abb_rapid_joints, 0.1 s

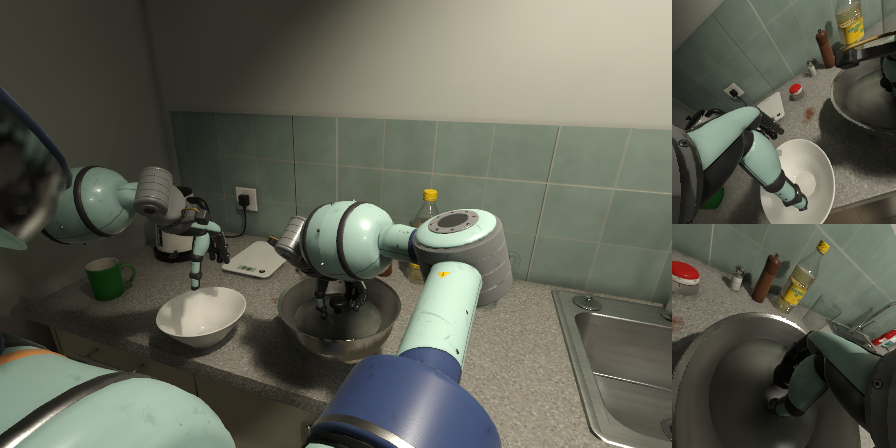R joints 101 11 -108 85 -115 84 -72, 626 -29 1017, 0 0 -100, 86 -50 0, 50, tips 15 14 124, 21 79 125, 4 80 125, -12 80 122. L joints 90 53 -77 122 61 -91 73, 531 210 1109, 0 1 -100, -99 -14 0, 96, tips 15 9 124, 21 -103 125, 4 -102 125, -13 -103 122. Torso joints 448. Camera -7 -272 1478, 87 33 -37, 36 -93 0
T_ROB_R: MoveAbsJ [100.6,11.3,-108.1,84.7,-115.2,84.3,-72.4], vmax, fine, tool0;
T_ROB_R: g_MoveTo 50.3;
T_ROB_R: Set_thumb [15.2,14.2,124.1];
T_ROB_R: Set_index [21.0,79.0,124.8];
T_ROB_R: Set_middle [4.2,80.0,125.1];
T_ROB_R: Set_ring [-12.2,79.8,121.8];
T_ROB_L: MoveAbsJ [90.5,53.2,-77.3,121.6,60.6,-91.3,73.1], vmax, fine, tool0;
T_ROB_L: g_MoveTo 96.0;
T_ROB_L: Set_thumb [15.4,8.5,123.9];
T_ROB_L: Set_index [20.8,-102.7,125.2];
T_ROB_L: Set_middle [4.4,-102.3,125.3];
T_ROB_L: Set_ring [-12.7,-102.7,121.6];
Set_torso [448.1];

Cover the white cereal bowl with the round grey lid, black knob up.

T_ROB_R: MoveAbsJ [100.6,11.2,-108.1,84.7,-115.0,84.3,-72.5], vmax, fine, tool0;
T_ROB_R: g_MoveTo 50.6;
T_ROB_R: Set_thumb [14.8,13.7,124.5];
T_ROB_R: Set_index [21.0,79.4,124.8];
T_ROB_R: Set_middle [4.4,79.5,126.1];
T_ROB_R: Set_ring [-12.2,80.0,121.8];
T_ROB_L: Set_thumb [14.6,9.1,123.6];
T_ROB_L: Set_index [20.8,-102.9,125.1];
T_ROB_L: Set_middle [4.3,-102.8,125.2];
T_ROB_L: Set_ring [-12.7,-103.5,121.2];
